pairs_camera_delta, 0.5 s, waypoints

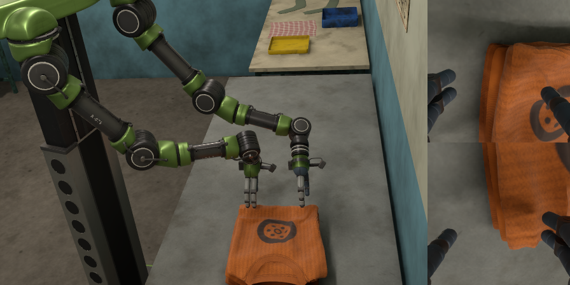R 141 189 1764, 7 93 36, -21 37 -90, 99, tips 0 -59 146, 12 58 147, -12 58 147. L 311 191 1724, 11 97 20, -23 22 -95, 99, tips 0 59 145, 12 -57 147, -12 -58 147. Base. Camera 1202, -12 -85 -52

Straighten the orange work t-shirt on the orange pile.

R: position x=-40 y=-87 z=-75 rotation rx=+11.8 ry=+7.6 rz=-6.6 thumb thumb_x=+0 thumb_y=+0 thumb_z=+0 index index_x=+0 index_y=+0 index_z=+0 middle middle_x=+0 middle_y=+1 middle_z=+0 | L: position x=-12 y=-104 z=-82 rotation rx=+3.4 ry=+0.9 rz=-3.7 grip=+1 thumb thumb_x=+0 thumb_y=+0 thumb_z=+0 index index_x=+0 index_y=-1 index_z=+0 middle middle_x=+0 middle_y=-1 middle_z=+0 | base forward=+0 left=+0 turn_left=+0.0
